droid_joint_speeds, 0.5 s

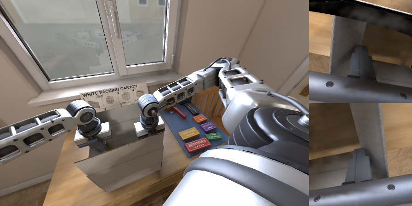R joints 90 62 -109 132 -103 76 92, 311 -217 179, 0 0 -100, -35 -94 0, 0. L joints 82 5 -95 83 82 -83 58, 422 -46 179, 0 0 -100, -35 -94 0, 0. Torso joints 476. Base. Head -42 38. Camera 105 -58 602, 59 -53 -62, -67 -74 0

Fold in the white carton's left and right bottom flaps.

[0.43, -0.02, 0.48, -0.01, 0.75, 0.49, -0.05, 1.00, 0.39, -0.02, 0.29, 0.08, 0.36, -0.36, 0.08, 1.00, -0.001, 0.000, 0.000, 0.000, 0.00, 0.00]
